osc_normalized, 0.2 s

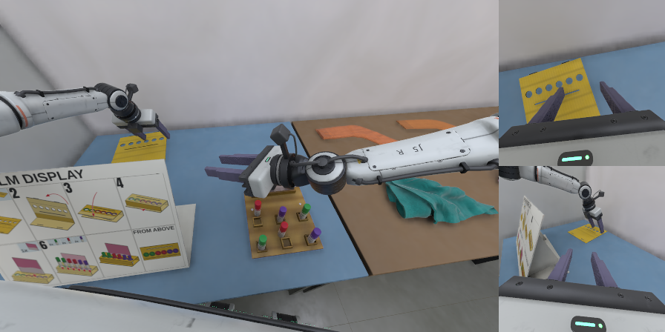R 424 133 179, 29 88 -37, 92 -36 -14, 47. L 661 492 52, 45 12 -88, 24 -97 -1, 89. Base. Head 8 48. Camera 148 11 499, 66 9 -74, 14 -99 0

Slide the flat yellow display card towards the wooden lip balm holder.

[0.000, 0.000, 0.000, 0.000, 0.000, 0.000, 0.27, 0.101, 0.260, -0.006, 0.006, -0.077, 0.191, -0.39, 0.000, 0.000, 0.000, 0.000, 0.000]
